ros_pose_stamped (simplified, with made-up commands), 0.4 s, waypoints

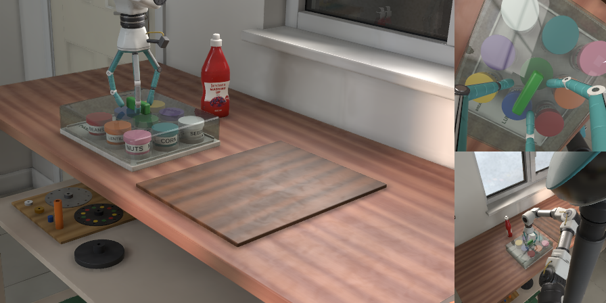R 206 -732 1028, 2 -2 -100, -73 69 -2, 67, tips 0 -40 199, 33 20 199, -35 20 199. Base. Camera -1517 -1103 1603, 93 7 -37, 9 -100 2
pose: {position: {x: 0.2063, y: -0.7324, z: 1.0276}, orientation: {x: -0.397, y: 0.918, z: -0.010, w: 0.005}}
gripper: {position: 0.0667}
thumb: {thumb_x: 0.0000, thumb_y: -0.0396, thumb_z: 0.1992}
index: {index_x: 0.0333, index_y: 0.0199, index_z: 0.1986}
middle: {middle_x: -0.0355, middle_y: 0.0204, middle_z: 0.1988}
base: {forward: 0.0000, left: 0.0000, turn_left: 0.000}

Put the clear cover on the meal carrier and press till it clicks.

pose: {position: {x: 0.1960, y: -0.7002, z: 1.1090}, orientation: {x: -0.397, y: 0.918, z: -0.010, w: 0.005}}
gripper: {position: 0.0900}
thumb: {thumb_x: 0.0000, thumb_y: -0.0519, thumb_z: 0.1996}
index: {index_x: 0.0442, index_y: 0.0258, index_z: 0.1993}
middle: {middle_x: -0.0446, middle_y: 0.0257, middle_z: 0.1995}
base: {forward: 0.0000, left: -0.0002, turn_left: 0.000}
